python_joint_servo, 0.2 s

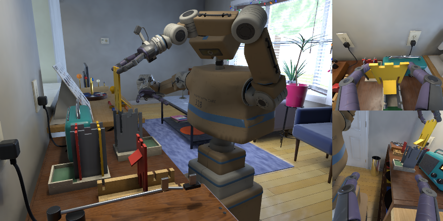R joints 6 68 18 140 -43 29 161, 314 -177 125, 22 95 -22, 97 -19 17, 126, tips 0 -74 146, 0 74 147. L joints 154 8 -111 88 -61 -1 -104, 567 77 311, 86 -13 -49, -15 -99 0, 84, tips 0 54 146, 0 -47 147. Torso joints 297. Base. Camera 826 830 372, -49 -83 -25, -86 51 0
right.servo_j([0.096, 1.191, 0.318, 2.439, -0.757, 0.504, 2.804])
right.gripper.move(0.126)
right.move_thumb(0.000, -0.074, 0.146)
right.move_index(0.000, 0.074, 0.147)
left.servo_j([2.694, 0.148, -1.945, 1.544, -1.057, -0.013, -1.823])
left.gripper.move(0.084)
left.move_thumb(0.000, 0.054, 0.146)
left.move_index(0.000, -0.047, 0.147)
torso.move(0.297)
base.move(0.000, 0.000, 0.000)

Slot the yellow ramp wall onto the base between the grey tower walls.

left.servo_j([2.685, 0.132, -1.936, 1.570, -1.063, -0.034, -1.786])
left.gripper.move(0.069)
left.move_thumb(0.000, 0.038, 0.146)
left.move_index(0.000, -0.022, 0.144)
